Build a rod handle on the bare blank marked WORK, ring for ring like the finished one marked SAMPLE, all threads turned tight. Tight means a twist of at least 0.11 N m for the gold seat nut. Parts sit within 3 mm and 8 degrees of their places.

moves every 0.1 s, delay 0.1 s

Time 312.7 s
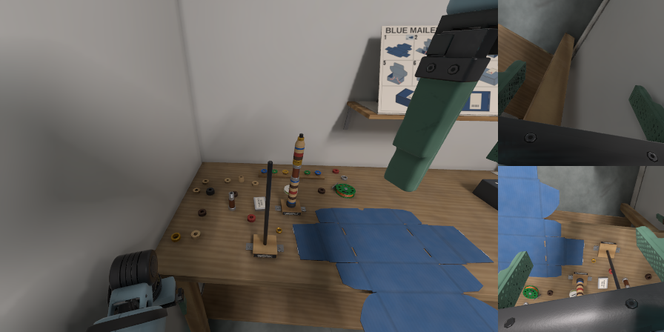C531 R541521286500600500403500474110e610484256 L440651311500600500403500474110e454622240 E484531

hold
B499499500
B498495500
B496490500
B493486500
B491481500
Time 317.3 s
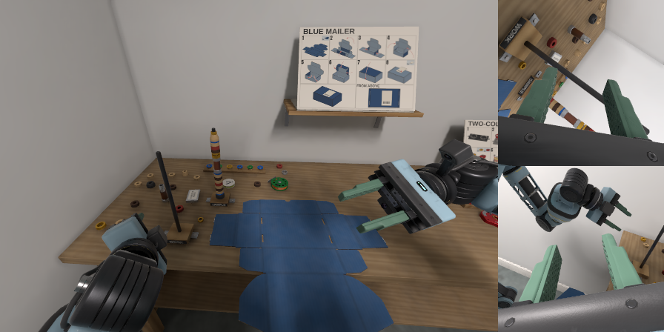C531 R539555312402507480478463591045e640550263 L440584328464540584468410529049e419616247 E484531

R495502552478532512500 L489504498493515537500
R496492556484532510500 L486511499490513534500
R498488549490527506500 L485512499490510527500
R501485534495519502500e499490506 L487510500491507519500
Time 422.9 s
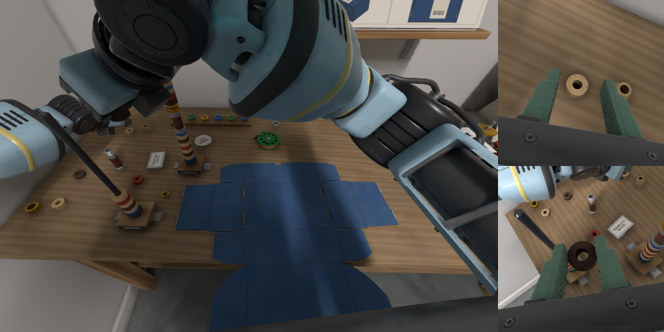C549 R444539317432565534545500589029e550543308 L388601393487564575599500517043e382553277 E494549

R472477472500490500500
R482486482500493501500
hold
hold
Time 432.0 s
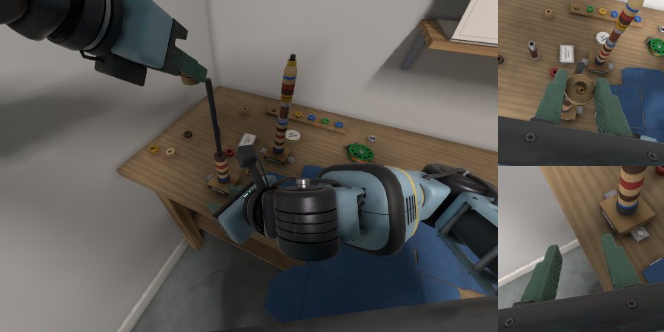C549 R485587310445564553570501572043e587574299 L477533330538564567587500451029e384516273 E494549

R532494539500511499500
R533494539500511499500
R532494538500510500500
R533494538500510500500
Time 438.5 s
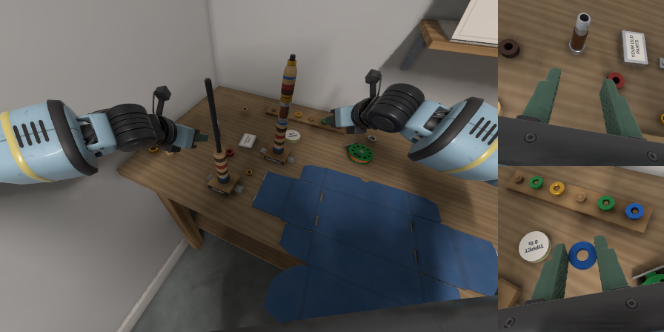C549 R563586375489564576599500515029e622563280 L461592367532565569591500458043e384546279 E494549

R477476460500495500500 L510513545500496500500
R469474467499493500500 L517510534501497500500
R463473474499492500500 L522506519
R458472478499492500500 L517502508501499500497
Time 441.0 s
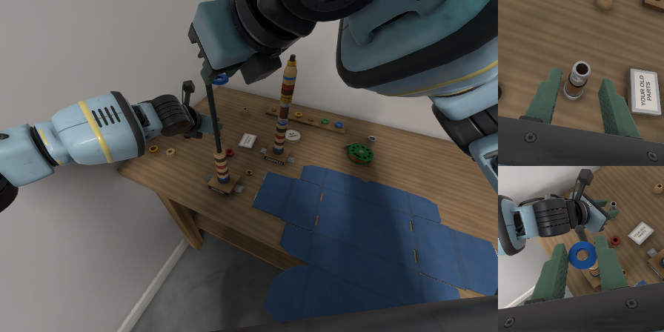C549 R485533331453564560579500561029e578536307 L470598385529564571593500463040e402550290 E494549

R485503518 L504527511
R486503516 L501522506
R492506509 L500513502
R498511502 L500504501500500500477
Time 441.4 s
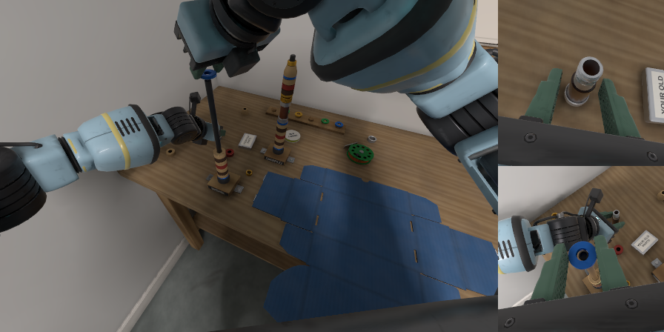C549 R480534337453565560579500561029e573536308 L471608389529564571593500463040e408555291 E494549

R501519500
R500527500 L500500500
R499537500
R500545499
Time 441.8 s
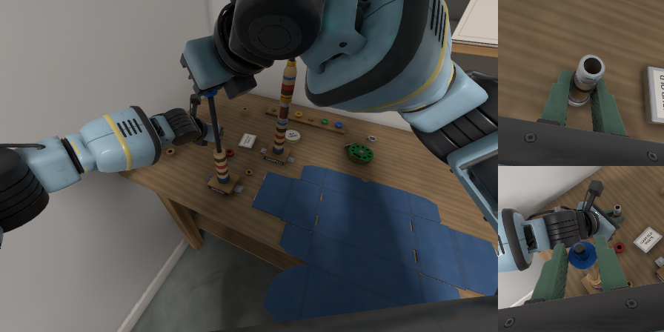C549 R479544338453564560579500561029e574541308 L471609389529564571593500463022e408556291 E494549

R500549499500499500500
R500549499
R500548499
R500546499
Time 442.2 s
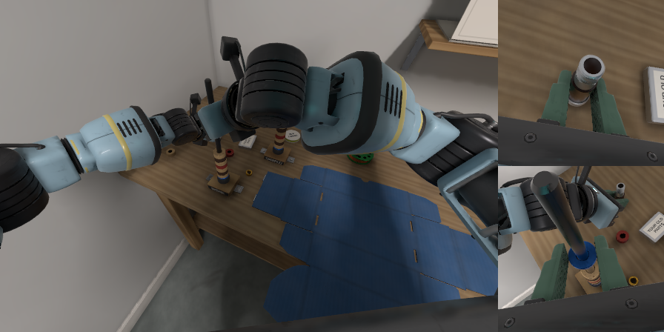C549 R479565338453564560579500562029e578553307 L471609389529564571593500463022e408556291 E494549

R500537499
R499526499500500501514
R499514499
hold
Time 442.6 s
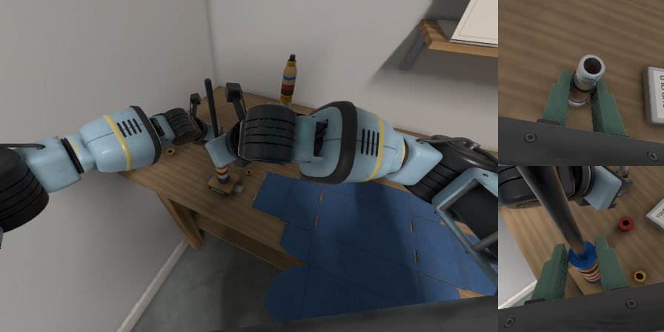C549 R479579338452564560579500562036e580563304 L471609389529564571593500463022e408556291 E494549

hold
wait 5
R501500501
hold
hold
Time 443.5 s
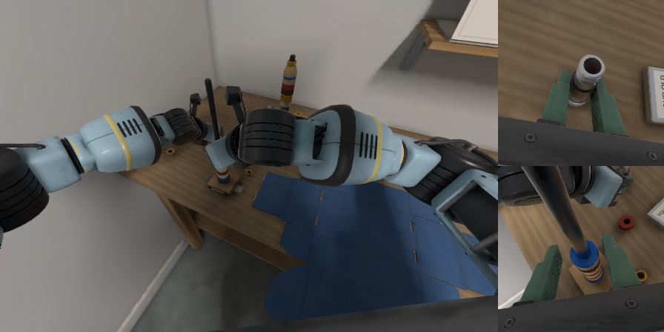C549 R479580338452564560579500562043e580564304 L471609389529564571593500463022e408556291 E494549

hold
R507497490 L500487500
R516494482 L499474498
R526491485 L498462491
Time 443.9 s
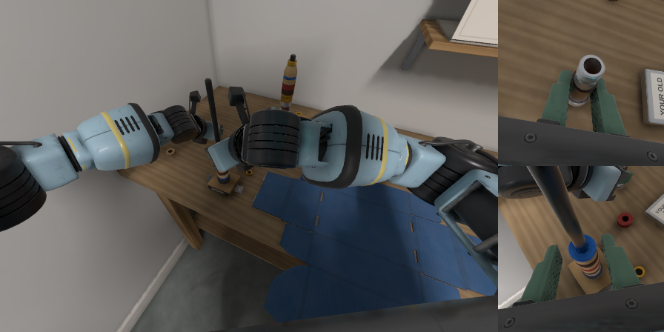C549 R481579336453564560579500562043e581563304 L471605389529564571593500463022e408555291 E494549

R533490495500501499500 L495458484
R533489513500502499500 L492456479
R528490529500503500497 L491458475499499500500e476473489
R524491533499503500497 L491459473
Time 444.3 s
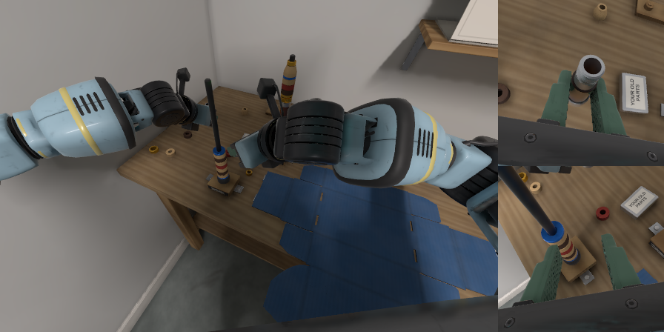C549 R495574337454564562580500560043e593561301 L468587381529564571593500463022e400546289 E494549

R521493527499502500500 L491459473
R512495516 L490458473500500500500
L490458472
L491458472500499500500
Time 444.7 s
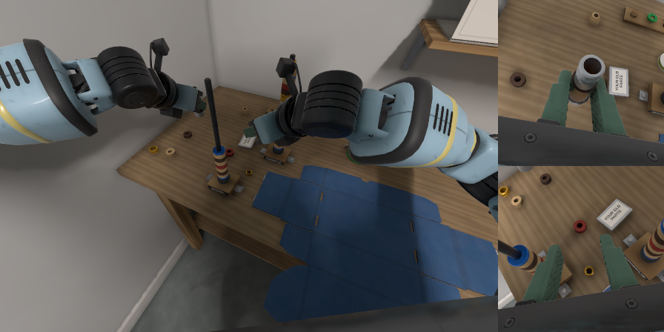C549 R502571346455564562581501558040e599558298 L464569369528564572593500464022e390535283 E494549

L491459473
L491458473e486477483
L491458473
L491458473
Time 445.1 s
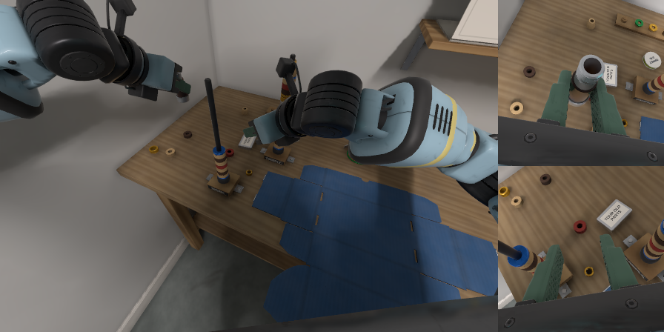C549 R502571346455564562581500558040e599558298 L460551357527564572593500465022e383527276 E494549

L491459473499499500500
L491459473
L492462475
L495476485
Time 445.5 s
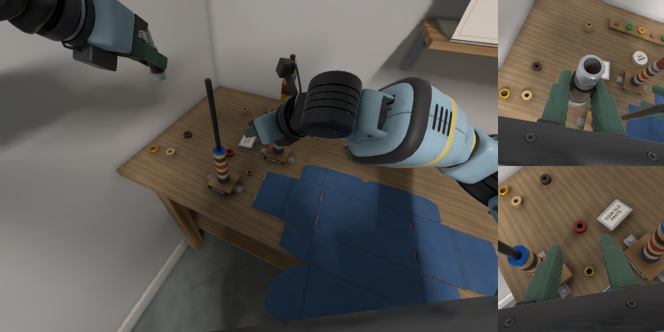C549 R502572346455564562581500558040e599558298 L456533346527564572594500465022e378519269 E494549

hold
L500500501
hold
B499499500
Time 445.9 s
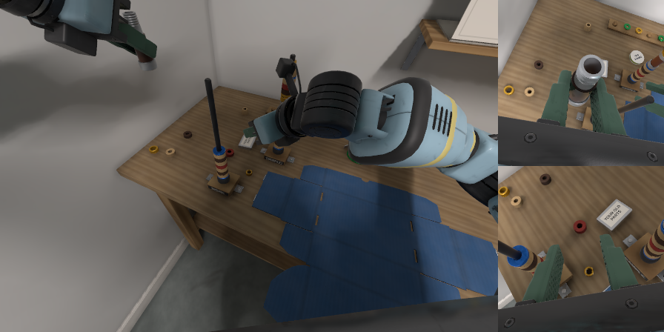C549 R502572346455564562581500558040e599558298 L455529343527564572594500465022e377516267 E494549

B493495502
B481487507
R502499498 B470479511
B464474513
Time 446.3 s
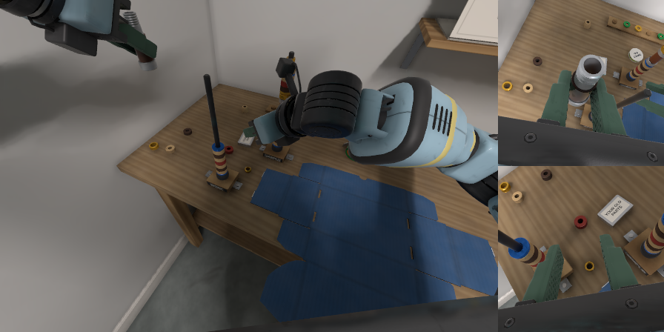C549 R502572346456565562582500558040e599558298 L455530343527565571594499465022e377516268 E494549

B464475513
B471480511
B483488506
B495495502
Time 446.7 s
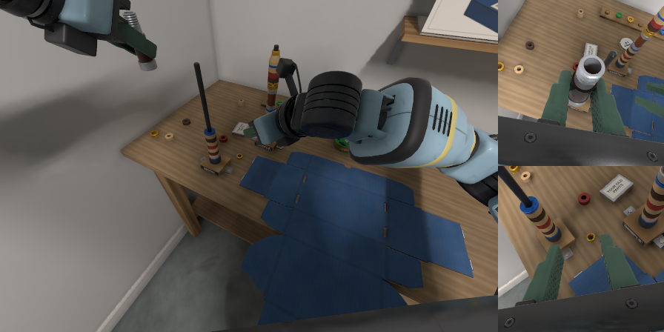C548 R501571347455564562581500558040e598558299 L455529343526564572594500465022e376516267 E494549

B501494501
B502487503
B501479506
B500473507
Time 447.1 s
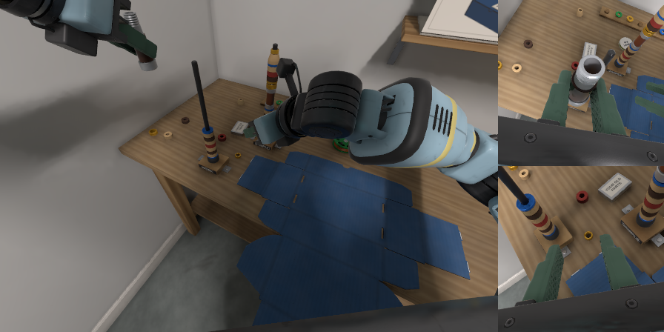C549 R502572346456565562582500558040e599558298 L455529343527564572594499465022e377516267 E494549

B500469508
B500468508
B500468508
B500471507
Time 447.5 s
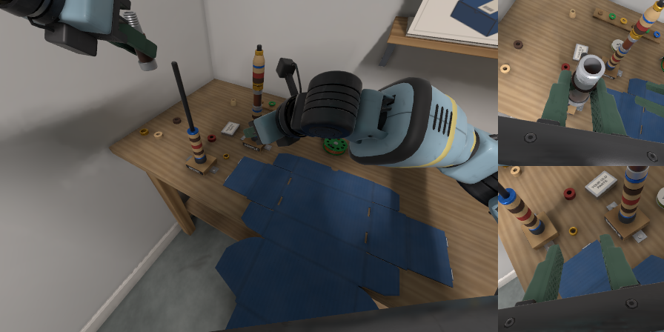C549 R502572346455564562581500558040e598558298 L455529343527564572594500465022e376516267 E494549

B500476506
B500482505
B500489503
hold
